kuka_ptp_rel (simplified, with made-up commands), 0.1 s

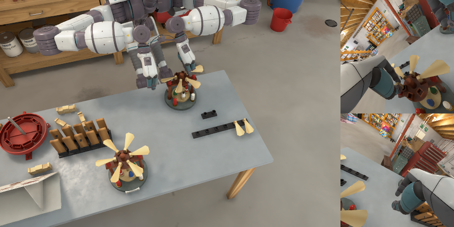R joints 151 57 -97 128 71 -90 85, 655 -204 272, 4 -1 -100, 96 -27 4, 7, tips 21 39 154, 23 78 155, 9 54 93. L joints 134 33 -83 129 65 -108 91, 613 24 232, 4 17 -98, -100 -8 -6, 0, tips 22 -45 152, 27 -71 155, 9 -56 79. Torso joints 324. Base. Camera 1475 -479 1299, -50 23 -83, 42 91 0

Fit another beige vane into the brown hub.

R: PTP_REL {A1 -0.20, A2 -0.06, A3 -0.13, A4 0.02, A5 -0.18, A6 0.09, A7 0.11}
R: GRIP(6.8)
L: PTP_REL {A1 0.48, A2 0.15, A3 -1.11, A4 0.07, A5 0.00, A6 0.88, A7 0.38}
L: SET_thumb({thumb_x -0.1, thumb_y -1.3, thumb_z -1.1})
L: SET_index({index_x -0.2, index_y 1.3, index_z -1.1})
SET_torso({t1 1.9})
